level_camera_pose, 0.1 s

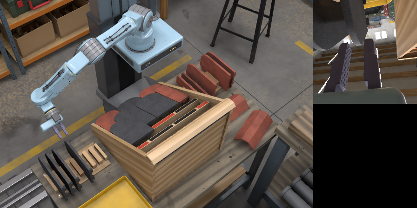R -392 1606 1004, 57 43 -70, 77 2 64, 20. Base. Camera 1723, 1 81 59, 100 -2 0
R402901501557543430577502564020 B500500500

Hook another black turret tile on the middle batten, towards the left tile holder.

R402902499558542430577500563020
